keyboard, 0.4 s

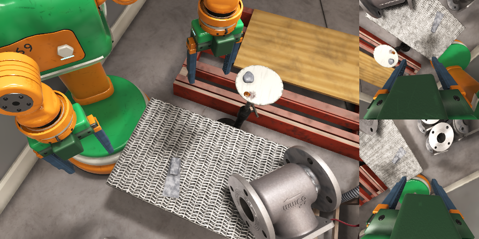R -173 453 133, 3 100 -7, -87 0 -50, 69. L 64 437 318, 0 100 -2, -95 0 -30, 70. Camera 1036, 0 90 43, 100 0 0

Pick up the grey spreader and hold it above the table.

R> a30 f65 s4 k4 q10 l3 x8 L> a8 f96 s13 k1 e7 x8
